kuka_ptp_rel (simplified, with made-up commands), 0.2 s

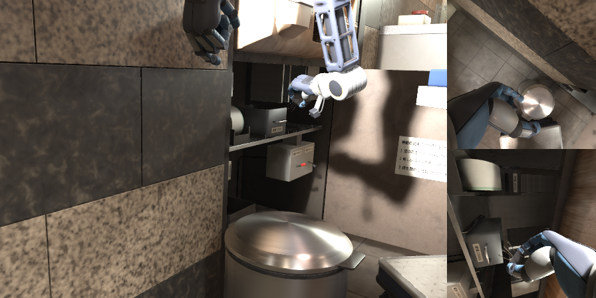R joints 10 66 -17 132 50 -79 -12, 510 -469 600, -13 -79 -60, 64 -53 56, 13, tips 14 22 104, 14 57 105, 5 38 52, -9 36 47. L joints 18 71 48 43 -21 85 52, 807 61 722, -57 -67 -48, -44 -24 87, 31, tips 12 -9 104, 12 -70 105, 5 -37 62, -9 -34 55. Torso joints 310. Camera 885 635 680, -14 -97 -20, -99 14 3

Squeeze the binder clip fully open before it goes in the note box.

R: PTP_REL {A1 0.01, A2 0.06, A3 0.02, A4 0.02, A5 0.01, A6 -0.06, A7 0.06}
R: GRIP(0.5)
L: GRIP(31.6)
